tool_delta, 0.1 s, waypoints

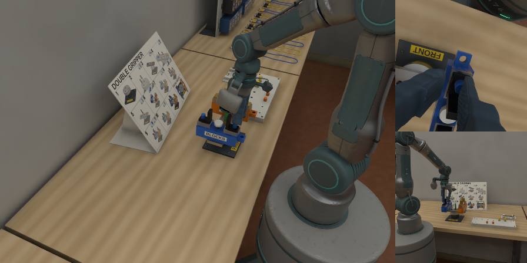R 146 654 781, -4 100 -9, -39 -10 -92, 21. Base. Camera 1695, 2 67 74, 100 -3 0

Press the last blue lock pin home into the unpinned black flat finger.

R503488469500500500500 B500500500
